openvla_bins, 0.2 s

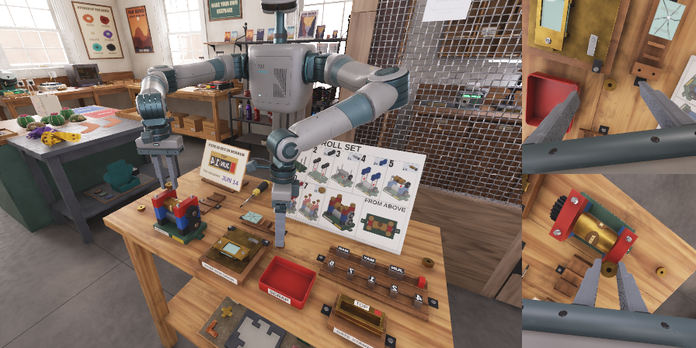R -306 36 792, 1 89 46, -100 -2 7, 26. L 58 160 696, 1 89 46, 12 -45 88, 104. Base. Camera 538, -1 -89 -46

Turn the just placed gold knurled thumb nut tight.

128 128 128 129 203 167 1 128 128 128 128 128 128 206 128 128 128
